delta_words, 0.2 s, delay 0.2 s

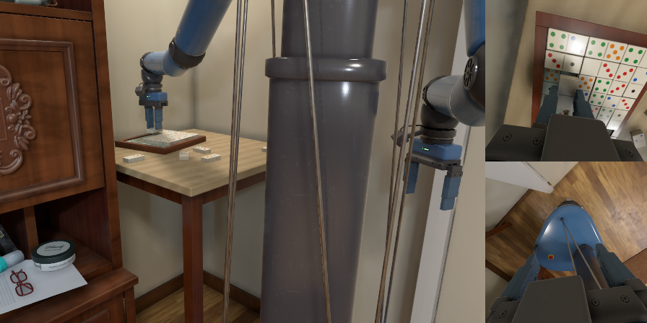R 415 280 771, 0 100 0, 36 0 -93, 94. L -320 236 1348, 0 100 0, 89 0 -46, 28. Base. Camera 1078, 1 26 96, 100 -2 0

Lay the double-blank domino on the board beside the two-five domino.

R right 0 L down 6 tipaway 0 close 6 B500500500
